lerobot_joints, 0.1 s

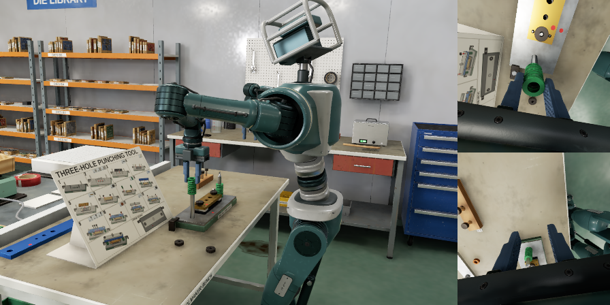R joints 93 85 -82 132 -82 98 -43, 309 -329 262, 0 1 -100, -100 -1 0, 42. L joints 103 38 -112 120 -88 73 -10, 375 126 174, 1 0 -100, -100 -1 -1, 31. Torso joints 466. Base. Camera -210 1334 561, 34 -92 -21, -94 -35 2
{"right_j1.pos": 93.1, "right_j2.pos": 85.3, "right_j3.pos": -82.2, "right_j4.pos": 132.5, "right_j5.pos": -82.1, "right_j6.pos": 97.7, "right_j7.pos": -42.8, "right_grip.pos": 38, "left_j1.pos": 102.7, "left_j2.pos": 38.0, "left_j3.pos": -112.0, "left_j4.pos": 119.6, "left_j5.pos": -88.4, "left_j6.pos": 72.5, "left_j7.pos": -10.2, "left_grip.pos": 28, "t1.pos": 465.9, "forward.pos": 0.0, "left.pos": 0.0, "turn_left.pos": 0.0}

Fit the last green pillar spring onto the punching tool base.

{"right_j1.pos": 93.0, "right_j2.pos": 85.3, "right_j3.pos": -82.2, "right_j4.pos": 132.4, "right_j5.pos": -82.1, "right_j6.pos": 97.7, "right_j7.pos": -42.8, "right_grip.pos": 38, "left_j1.pos": 99.3, "left_j2.pos": 37.3, "left_j3.pos": -113.8, "left_j4.pos": 118.8, "left_j5.pos": -92.5, "left_j6.pos": 70.2, "left_j7.pos": -9.4, "left_grip.pos": 0, "t1.pos": 465.8, "forward.pos": 0.0, "left.pos": 0.0, "turn_left.pos": 0.0}
